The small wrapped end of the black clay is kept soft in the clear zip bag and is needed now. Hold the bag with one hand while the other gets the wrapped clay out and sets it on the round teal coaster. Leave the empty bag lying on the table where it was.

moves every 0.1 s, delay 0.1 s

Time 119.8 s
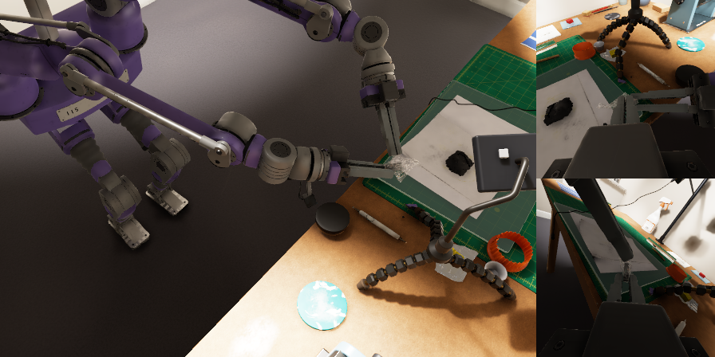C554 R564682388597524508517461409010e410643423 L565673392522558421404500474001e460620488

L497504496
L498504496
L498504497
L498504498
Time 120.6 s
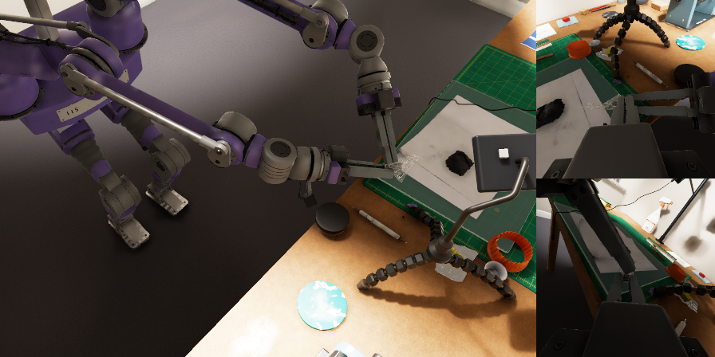C554 R564682388597524508517461409010e410643423 L563676389522557421404500473001e459621486

L500503498
hold
L500503499
hold
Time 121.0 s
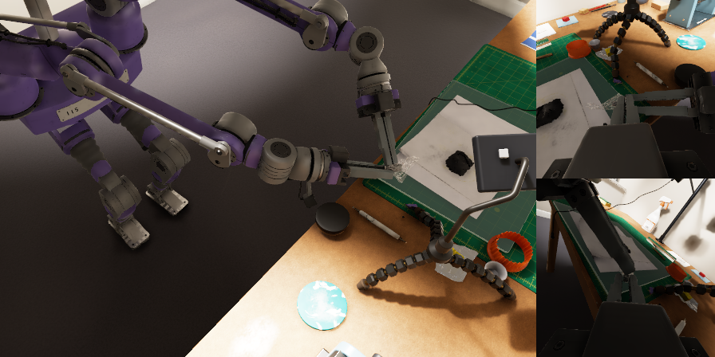C554 R564682388597524508517461409010e410644423 L563677389522557421404500473001e459621486

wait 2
R500498501
hold
L500503498
L500504498
L500504498
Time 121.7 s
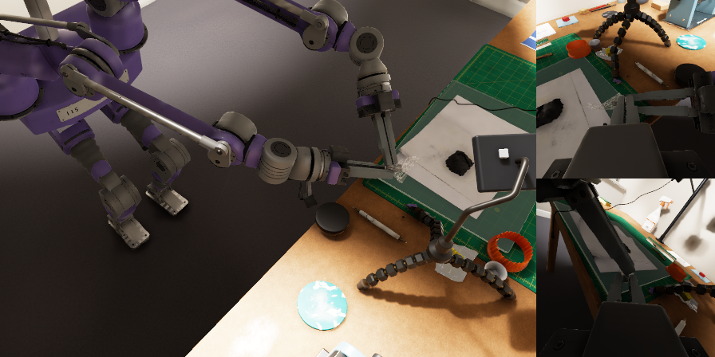C554 R564682388597524507517461409010e410644423 L563677389522557421404500473001e460621486

L500505498
L500505497
L500505497
L500506497
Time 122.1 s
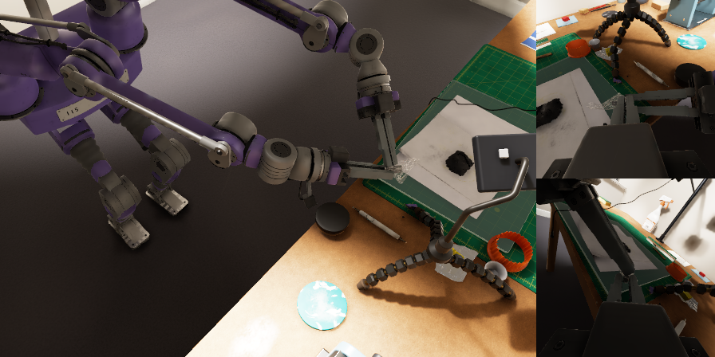C554 R564682388597525507517461409010e410644423 L563677389522557421404500473001e460621486

hold
hold
L500505498
hold
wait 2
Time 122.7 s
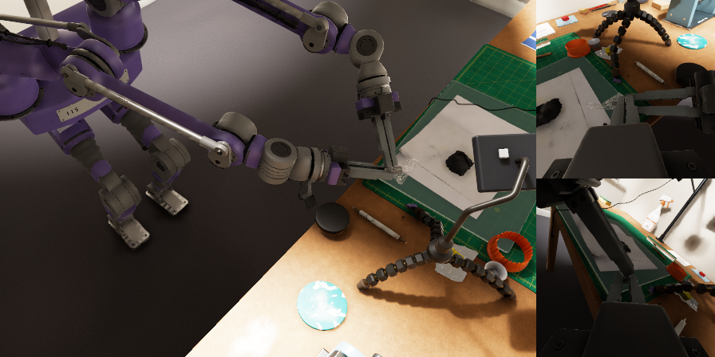C554 R564683388597525507517461409010e410644423 L564678388522557421404500473001e460622486

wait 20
L500503498
L500501499
L500499500
L500498501
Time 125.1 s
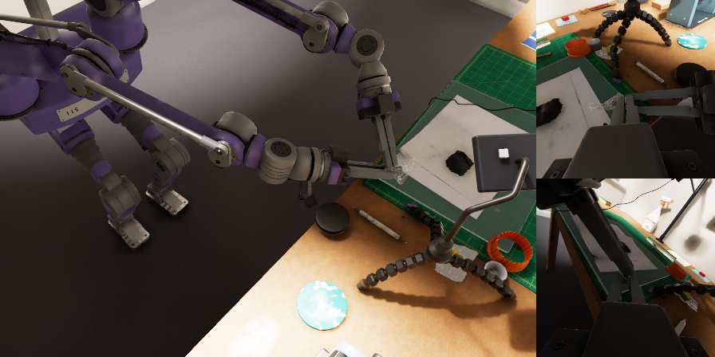C554 R564682388597525507517461409010e410644423 L564678388522557421404500473001e460622486

L500496502
L501494503
L502494504
L503494505
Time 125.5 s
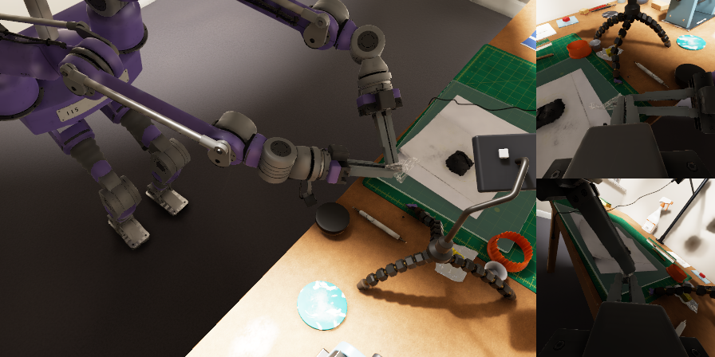C554 R564682389597524508517461409010e410643424 L564676389522558421404500474001e460621486

L504494505
L504494505
L503495503
L502495502
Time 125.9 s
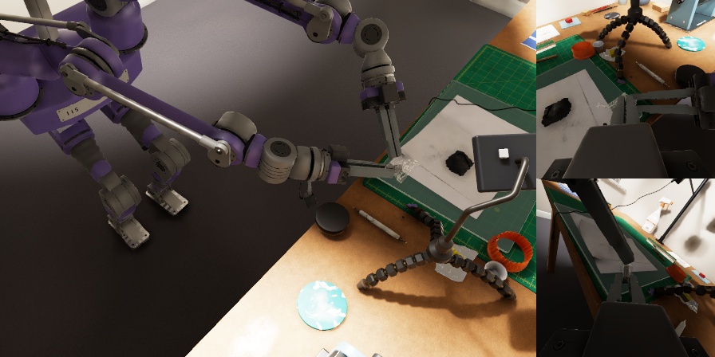C554 R564682389597524508517461409010e410643423 L565673391521558421404500474001e460621487

L502496502
L502496503
L502495503
L502495502
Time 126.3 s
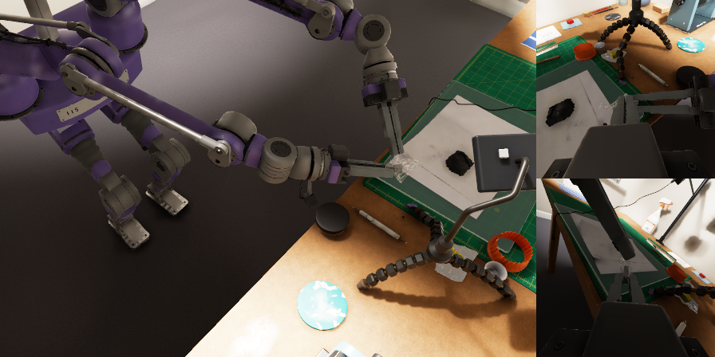C554 R564682389597524508517462409010e410643424 L566672392521558421404500474001e460621488

L502495503
L502495503
L502495503
L502495503
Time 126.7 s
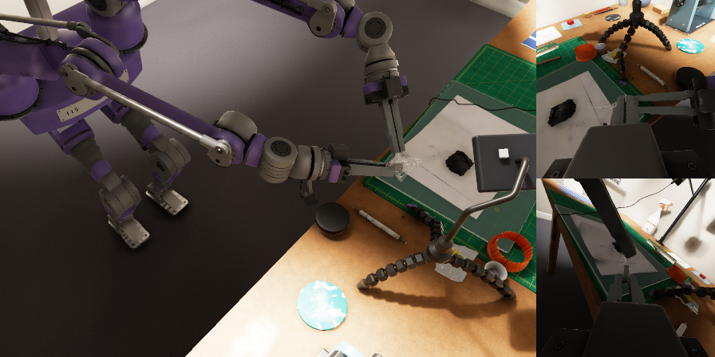C554 R564681389597523508517462409010e410643424 L566671392521558421403500474001e461622488

hold
hold
hold
hold
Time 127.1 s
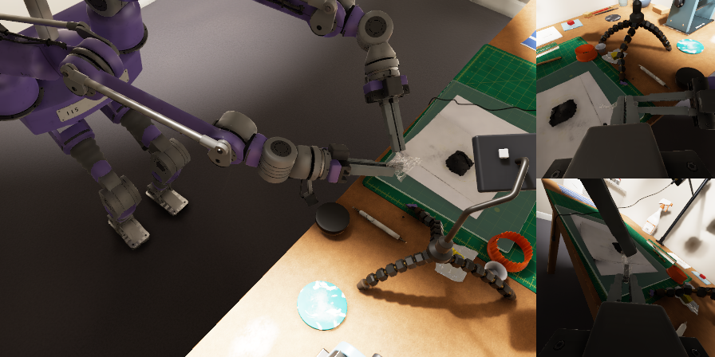C554 R564681389597523508517462409010e410643424 L566670393521558421403499474001e461622488

hold
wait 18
L502497503
L502496503
L502495504
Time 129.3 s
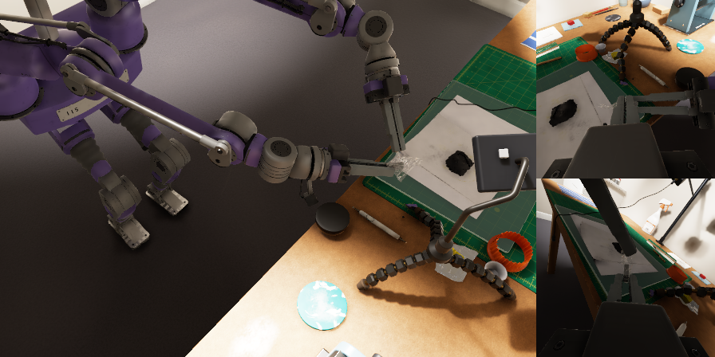C554 R564681389597523508517462409010e410643424 L567670393521558421403499474001e461622488

L503494504
R499503497500501501496 L503494504
R499503497500501501508 L503494504
L502494504
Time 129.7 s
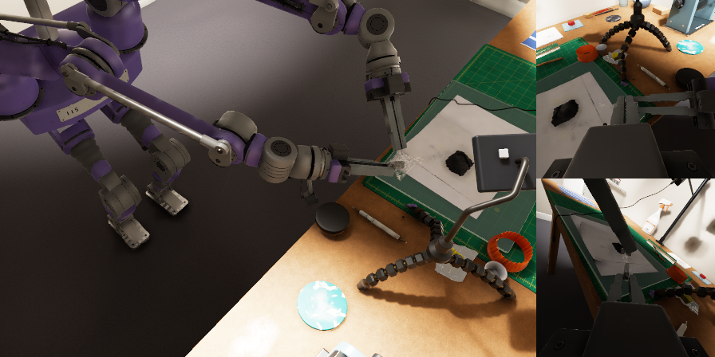C554 R564681389597523508517462409009e410644424 L567669393521558421403499474001e461622488

L502494504
R499500500500500501497
L501500500
hold
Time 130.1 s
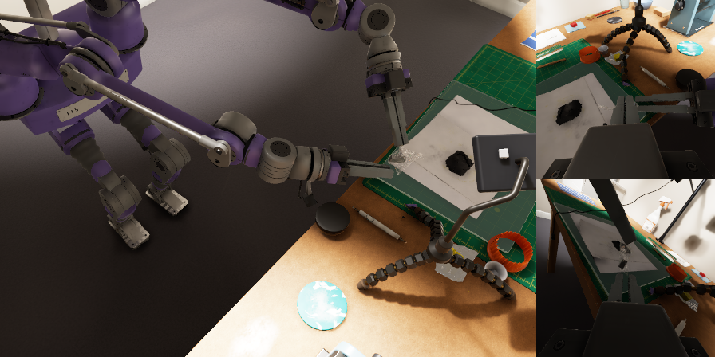C554 R564682388597524508517462409002e410643423 L567668394521558421404500474001e461621489

hold
hold
hold
R499499500500500500507
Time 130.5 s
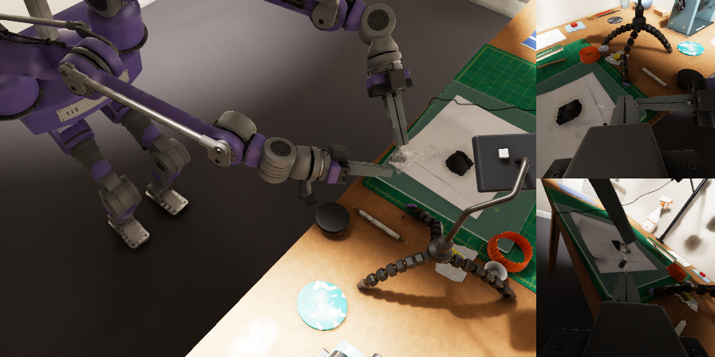C554 R564682388597524508517462409000e410643423 L568668394522558421404500474001e461621489

R497497501500500500512
R495494501499500499500
R493492502499500499510
R493492502
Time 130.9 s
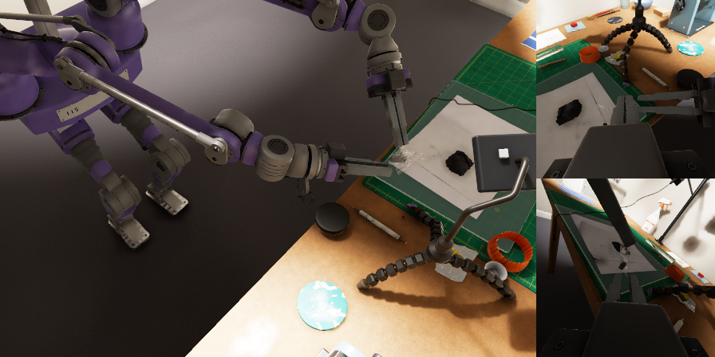C554 R562680389597524507517461409019e409640424 L568668394522558421404500474001e461621489

R493491503499500499506
R494490503
R496491504
R498493503
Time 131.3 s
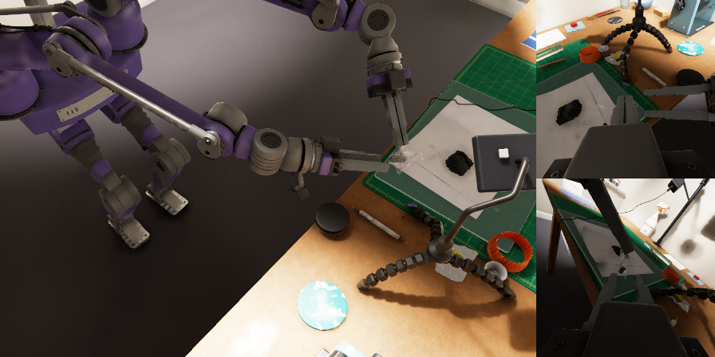C554 R559676390597523507516460410028e407632424 L568668394522558421404500474001e461621489

R500495502
hold
hold
hold
R499500500503501500503 L499499500
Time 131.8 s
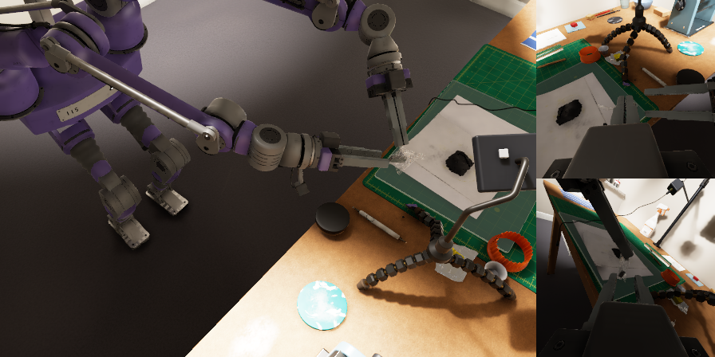C554 R559674391597523507516460410028e407630424 L568668394522558421404500474001e461621489

R498500500506502499506 L498498499500501500500
R496500501509503499500 L496497499500503500500
R495500501513505498506 L495497499500503500500
R495500502515506498500 L495496499500503500500
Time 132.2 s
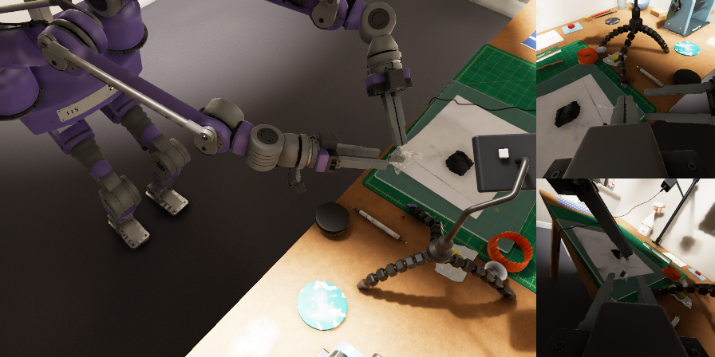C554 R558674391598521506512470405038e406628425 L566667394519558421403500476001e461621489

R495500502516505498503 L494496498500504500500
R497501501513504496500 L496497498500503500500
R500502500509503495500 L497498499
R502503500505502495500 L498499499500501500500
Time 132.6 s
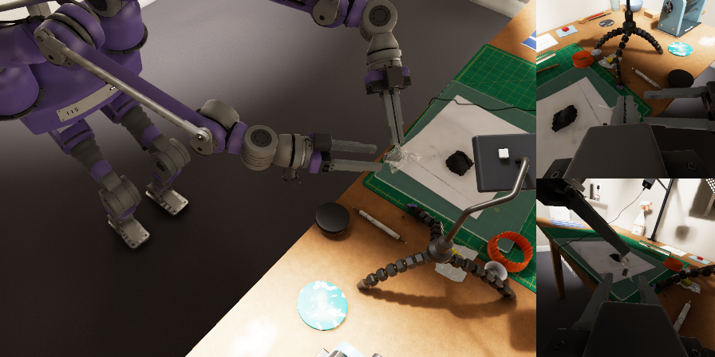C554 R556675391599515503504490401041e406626425 L564665393516558420402500480001e461622489

R502502500502501496500
hold
hold
hold
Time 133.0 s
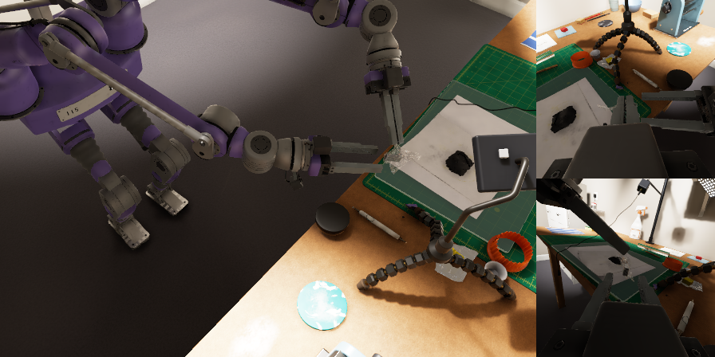C554 R557675391599511502503493400041e406628425 L564665393516558420402500481001e461622488

hold
hold
R502499500501500500497
R504497500501500499496
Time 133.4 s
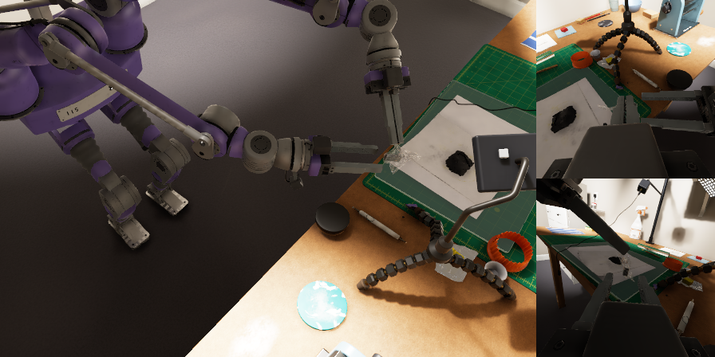C554 R557675391599511502503493400041e406628425 L564665393516558420402500481001e461622488

R509497500501500499500
R513497500501500500500
R515500501501500500497
R515502501500500500500
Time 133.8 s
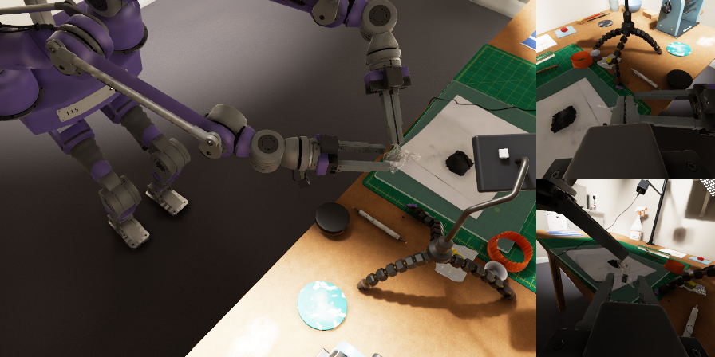C554 R562674391599510502503495400034e408632426 L564665393516558420402500481001e461622488

R514502501500500500497
R511502500
R507501500500500500497
R503501500
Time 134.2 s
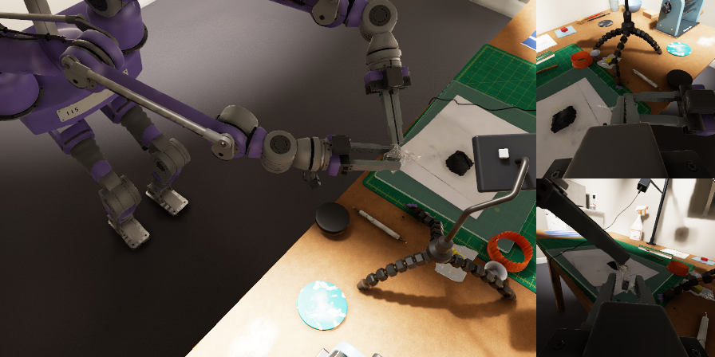C554 R567675392599510502503495400028e411641426 L564665393516558420402500481001e461622488

R500501500500500500497
R499502499
R499504499500500500497
R499505500
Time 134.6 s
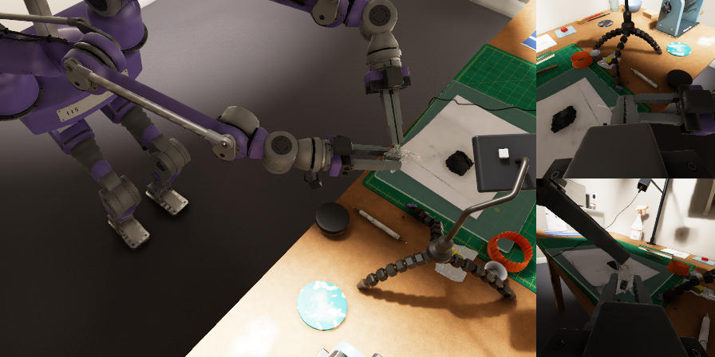C554 R567676392599510502503495400022e411642426 L564665393516558420402500481001e461622488

R500504500500500500497
R500503500
R500502500500500500497
hold
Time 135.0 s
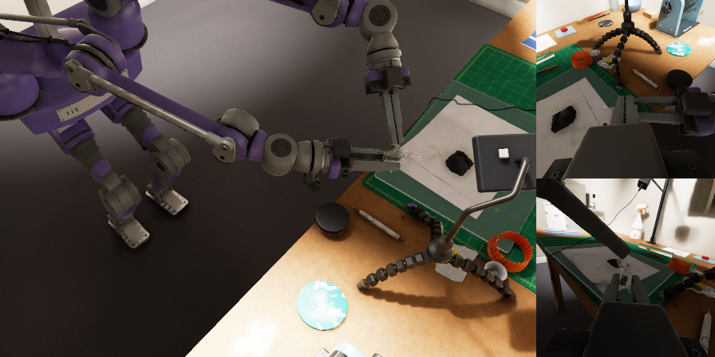C554 R567677392599510502503495400017e411643426 L564665393516558420402500481001e461622488

R500500500500500500497
R500500500500500500492
hold
R500500500500500500506
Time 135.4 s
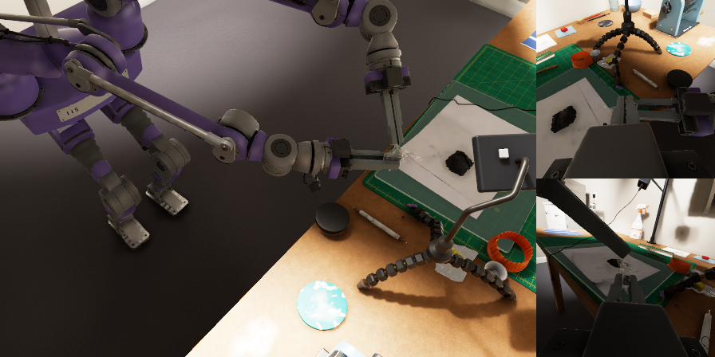C554 R567677392599510502503495400010e411643426 L564665393516558420402500481001e461622488

hold
hold
R500500500500500500497
hold
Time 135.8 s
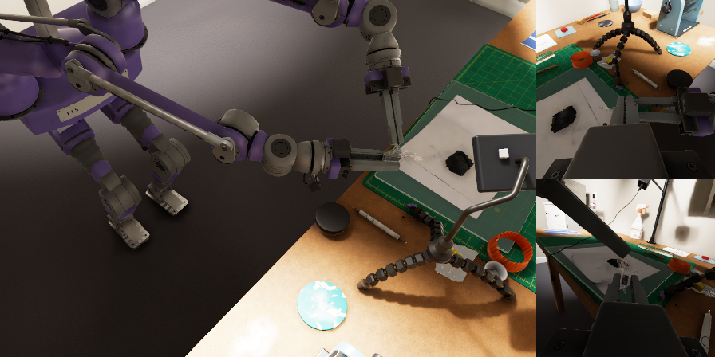C554 R567677392599510502503495400016e411643426 L564665393516558420402500481001e461622488

hold
R500499500500500500497
hold
R500500500500500500497
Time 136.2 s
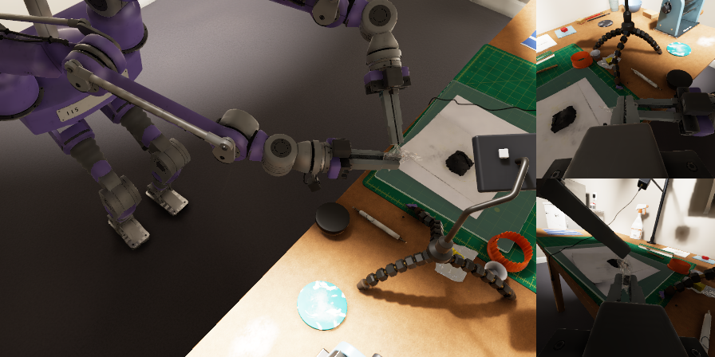C554 R567677392599510502503495400011e411643426 L564665393516558420402500481001e461622488

hold
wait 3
R500499500
hold
hold
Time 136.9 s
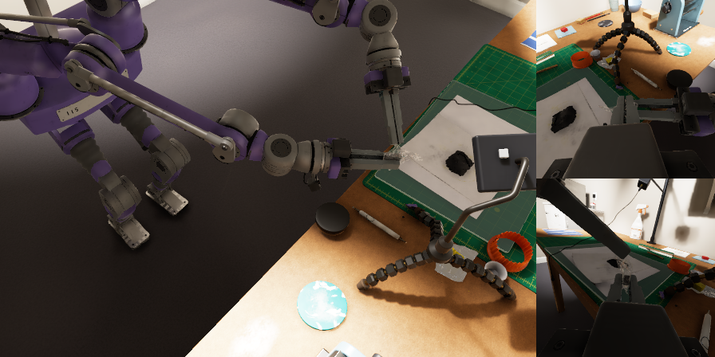C554 R567677392599510502503495400010e411643426 L564665393516558420402500481001e461622488

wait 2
L501502499
L502504498
L504507496
L505509495
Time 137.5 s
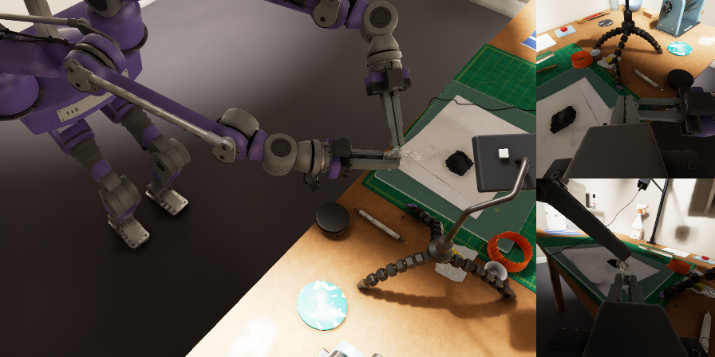C554 R567677392599510502503495400010e411643426 L565666392516558420402500481001e462623488

L504510495
L503509496
L502508498
L501507499
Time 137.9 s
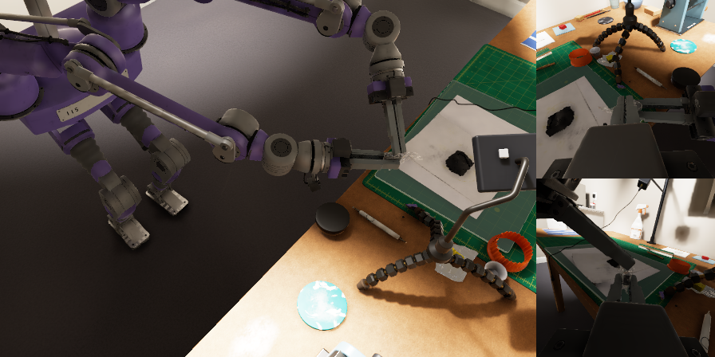C554 R567677392599510502503495400010e411643426 L566670391516558420402500481001e464629487

L501507500
L501508500
L501508500
L500509499
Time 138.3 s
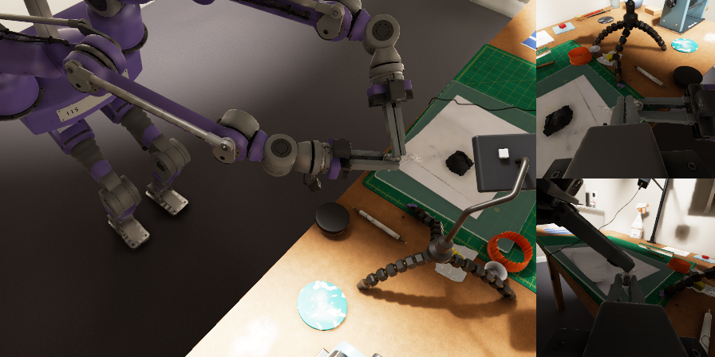C554 R567678392599511502503495400010e411643426 L567672390516557419402499481001e464629487

L500509499
hold
R500497500
hold
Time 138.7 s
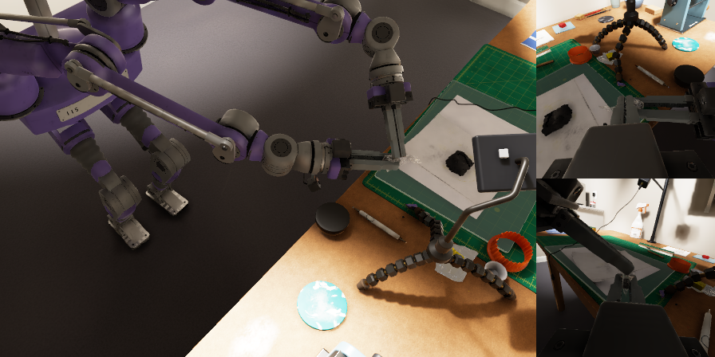C554 R567678392599511502503495400010e411643426 L567673390516557419402499481001e464630487

hold
hold
L499503500
L499501500
L498497499
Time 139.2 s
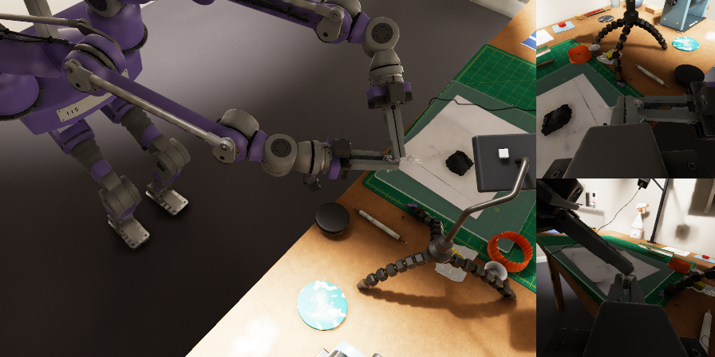C554 R567678392599511502503495400010e411643426 L567673390516557419402500480001e464630487

L497493499
L496491500
L496490501
L497490501
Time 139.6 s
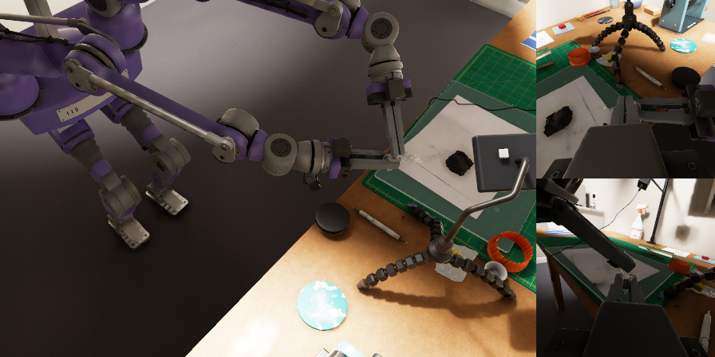C554 R567677392599510502503495400010e411643426 L566670390516558420402500481001e463628487

L497491501
L497494501
R500500500500500500516 L498496500
hold
